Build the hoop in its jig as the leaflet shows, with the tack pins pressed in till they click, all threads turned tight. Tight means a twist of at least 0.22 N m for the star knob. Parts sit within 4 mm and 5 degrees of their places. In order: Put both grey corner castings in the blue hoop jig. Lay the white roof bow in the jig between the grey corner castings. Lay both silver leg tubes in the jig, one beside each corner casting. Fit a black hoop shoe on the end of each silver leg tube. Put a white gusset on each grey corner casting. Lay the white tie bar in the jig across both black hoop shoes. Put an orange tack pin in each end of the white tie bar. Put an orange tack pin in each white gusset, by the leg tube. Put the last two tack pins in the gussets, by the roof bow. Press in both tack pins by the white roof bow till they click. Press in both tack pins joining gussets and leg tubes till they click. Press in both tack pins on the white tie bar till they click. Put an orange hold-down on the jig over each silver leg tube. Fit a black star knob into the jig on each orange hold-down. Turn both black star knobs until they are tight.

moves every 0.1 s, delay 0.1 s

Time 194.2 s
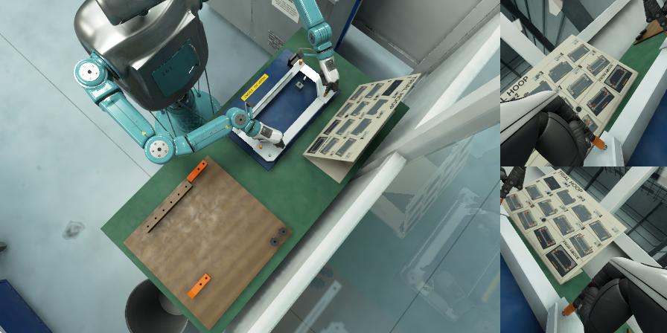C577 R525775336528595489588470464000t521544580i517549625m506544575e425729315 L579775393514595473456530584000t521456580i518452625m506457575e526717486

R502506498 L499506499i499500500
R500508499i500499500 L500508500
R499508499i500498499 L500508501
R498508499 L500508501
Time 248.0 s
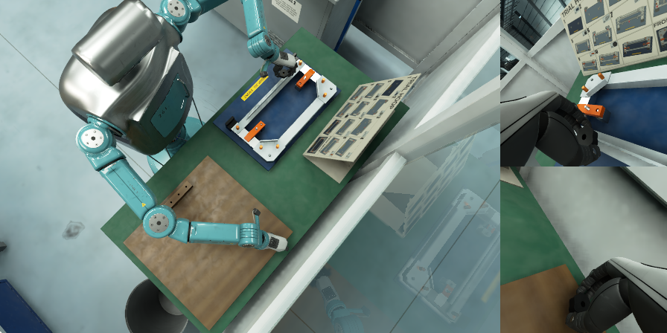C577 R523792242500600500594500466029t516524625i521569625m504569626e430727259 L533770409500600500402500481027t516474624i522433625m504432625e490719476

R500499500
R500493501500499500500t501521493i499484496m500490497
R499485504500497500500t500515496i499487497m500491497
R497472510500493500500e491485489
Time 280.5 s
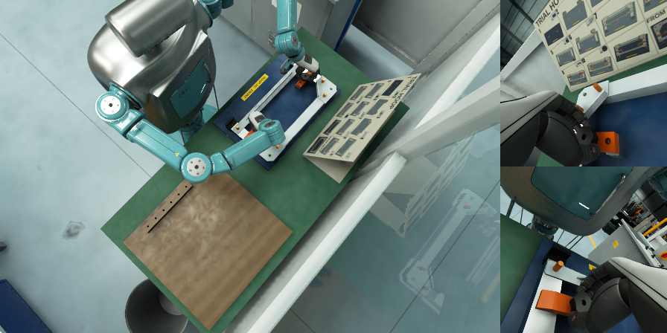C577 R505779353500600499471501596027t514527624i522568625m504569625e455722296 L557779410499600501402499519025t516473624i522434625m504432625e524712486

R500500501501544499500i498484495e478484475 L499501502499543500500
R500500501501539499500e486476483 L499501502500539501500
R500500501501537500500 L500500502500537500500
R500500501501536500500e493489492 L500500502499536500500
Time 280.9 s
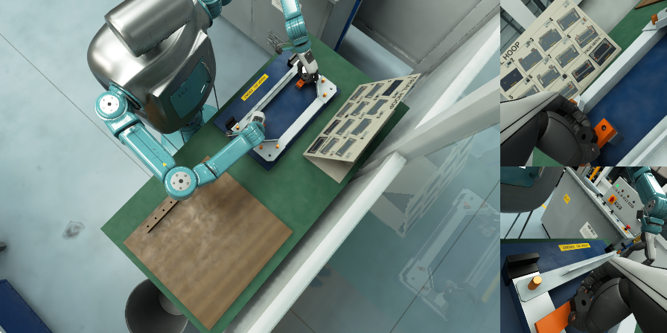C577 R504779354500600499537501593027t514526624i521568625m504569625e446715285 L556779411500600501435499576025t516473624i522434625m504431625e516710494

R500500501500535500500e493502494 L501500502499536501500
R500500501500537500500 L501500502500537501500
R500501501500539500500 L501500502500539500500
R501500501500542500500 L501500502500541500500
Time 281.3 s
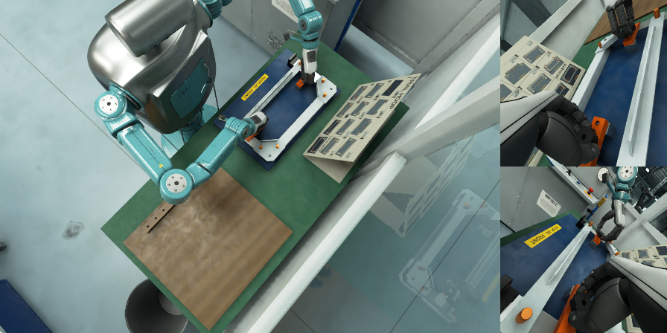C577 R505779354500600499583500555027t514526624i521568625m504569625e444716283 L556779412500600501490499599025t516473624i522434625m504431625e519710491

R501500501500547500500 L502500502500546500500e522502472
R502500501500552500500 L502500502500552500500
R502500501500555500500 L502500501500555500500
R502500500500556500500e528519540 L503500501500555501500e525504453
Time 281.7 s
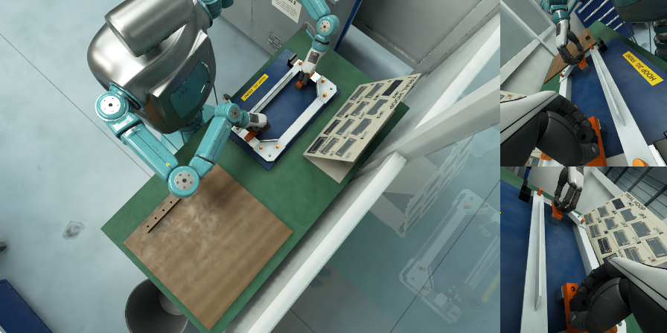C577 R505779355500600500600500498027t514526624i521568625m504569625e448723289 L557779412501600500548500588025t516472624i522434625m504431625e526711482

R502500500499555500500e527514544 L503500500501555500500
R502500500499555500500e527502545 L502500500501555500500
R502500500499555501500t505526491e526492543 L502500500501555500500
R501500499499554501500e525478539 L502500499501553500500
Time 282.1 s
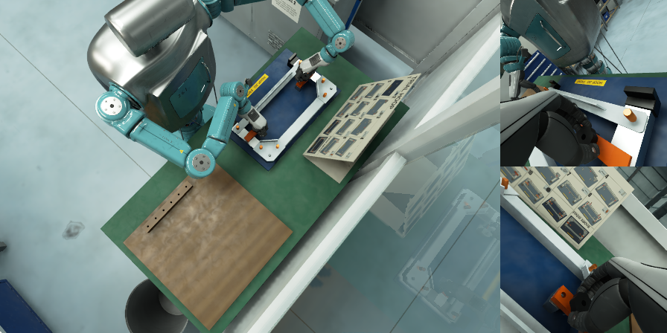C577 R506779355500600501568500426027t514526624i521568625m504569625e459729306 L557779412500600500597500526025t516473624i522434625m504431625e535712463

R501500499499545500500e519474531 L502500499501545500500
R501500499499534500500t504520494i500488497m501493498e512480523 L501500499500534500500t502482495i499512497m500508498
R501500500500519501500t501507498i500496499m500498499 L501500499500519500500t501494499i499504499m500503499
R501500500500507501500t500499500i500501500m500501500 Lt500501500i500499500m500499500
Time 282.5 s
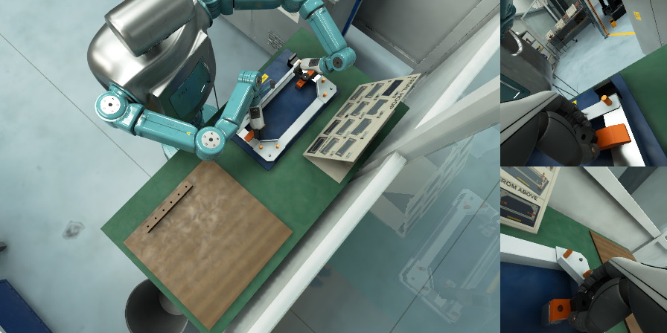C577 R506779354501600500505500400027t514526624i521568625m504569625e467720320 L558779412500600500591500458026t516473624i522433625m504431625e538712450

Ri499501500m500501500 Lt499501500i500499500m500498500
Rt501499500i500502500m500502500 L500500500500500499500t499501500i500499500m500498500
Rt501499500i500503500m500502500 Lt499502500i500498500m500498500
Rt501494500i500506500m500506500 Lt499506500i500494500m500495500
